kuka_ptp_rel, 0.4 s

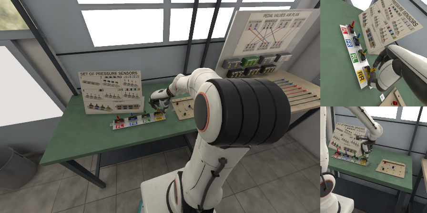R joints 17 1 122 33 50 -98, 551 -21 917, 1 0 -100, 80 61 1, 6, tips 25 46 155, 26 87 156, 9 61 105, -14 57 94, -31 56 85. Torso joints 422. Base. Camera 19 132 1492, 68 -21 -70, -30 -95 0

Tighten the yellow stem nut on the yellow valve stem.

PTP_REL {A1 0.23, A2 13.62, A3 -17.07, A4 -17.25, A5 31.82, A6 -37.27}
GRIP(6.2)
